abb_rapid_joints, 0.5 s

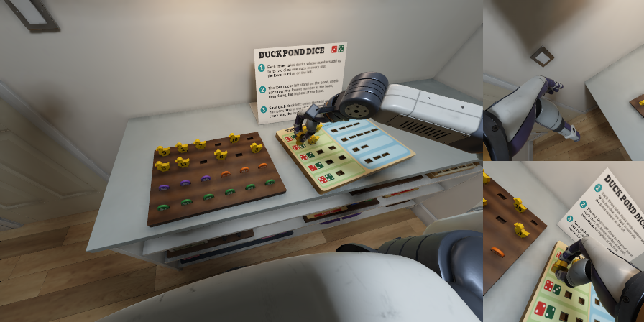R joints 96 83 -91 130 68 -66 46, 466 -319 913, 0 0 -100, 100 9 0, 8, tips 16 33 124, 23 57 125, 7 55 126, -10 42 56, -22 42 51. L joints 119 49 -74 68 81 -97 17, 607 380 1218, 0 0 -100, -100 0 0, 96, tips 15 12 123, 21 -106 124, 4 -106 125, -13 -107 122, -28 -104 102. Torso joints 581. Base. Head -15 51. Camera 123 -19 1286, 61 -16 -78, -25 -97 0
T_ROB_R: MoveAbsJ [96.2,83.2,-90.9,129.6,68.2,-66.5,46.2], vmax, fine, tool0;
T_ROB_R: g_MoveTo 7.8;
T_ROB_R: Set_thumb [15.7,33.4,124.3];
T_ROB_R: Set_index [23.2,57.0,125.5];
T_ROB_R: Set_middle [7.0,55.4,126.0];
T_ROB_R: Set_ring [-9.9,42.2,56.2];
T_ROB_R: Set_little [-22.0,41.7,50.7];
T_ROB_L: MoveAbsJ [118.7,49.3,-74.4,67.5,81.4,-96.5,17.1], vmax, fine, tool0;
T_ROB_L: g_MoveTo 96.0;
T_ROB_L: Set_thumb [15.1,12.0,123.1];
T_ROB_L: Set_index [21.1,-105.7,124.2];
T_ROB_L: Set_middle [4.0,-106.2,125.3];
T_ROB_L: Set_ring [-12.5,-106.9,121.5];
T_ROB_L: Set_little [-28.1,-104.4,102.2];
Set_torso [580.7];
Set_base [0.0,0.0,0.0];
Set_head [-14.6,51.2];

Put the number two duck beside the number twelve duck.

T_ROB_R: MoveAbsJ [91.6,95.7,-91.6,122.8,74.7,-56.2,25.4], vmax, fine, tool0;
T_ROB_R: g_MoveTo 0.0;
T_ROB_R: Set_thumb [14.7,42.4,121.3];
T_ROB_R: Set_index [22.4,52.9,124.2];
T_ROB_R: Set_middle [5.9,49.8,123.9];
T_ROB_R: Set_ring [-9.9,43.2,55.2];
T_ROB_R: Set_little [-21.4,41.9,51.3];
T_ROB_L: MoveAbsJ [118.7,49.2,-74.4,67.4,81.4,-96.5,17.0], vmax, fine, tool0;
Set_base [0.0,-0.1,0.0];
